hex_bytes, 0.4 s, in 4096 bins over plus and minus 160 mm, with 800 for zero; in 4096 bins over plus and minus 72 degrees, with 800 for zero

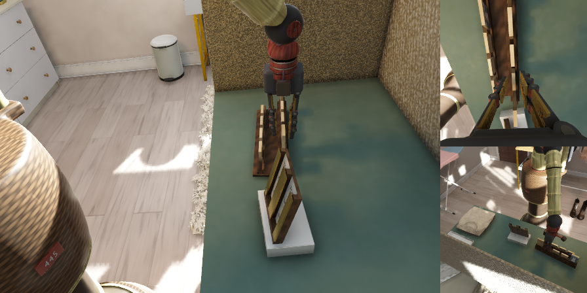R 103 543 702, -1 100 -1, 99 0 -13, 30. Camera 632, -8 64 77, 99 12 0

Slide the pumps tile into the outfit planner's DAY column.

7FA7FF806800800800FF5
